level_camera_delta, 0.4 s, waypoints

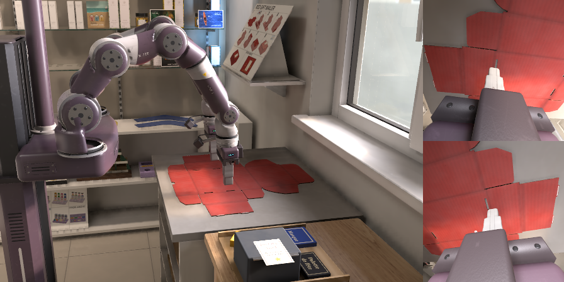R 57 552 1283, 4 100 6, 20 5 -98, 0. L 15 551 1497, 6 100 -5, 18 -6 -98, 0. Base. Camera 598, 0 31 95, 100 -1 0

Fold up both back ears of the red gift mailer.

R561501451490500500501 L537500570510499504500 B500500500
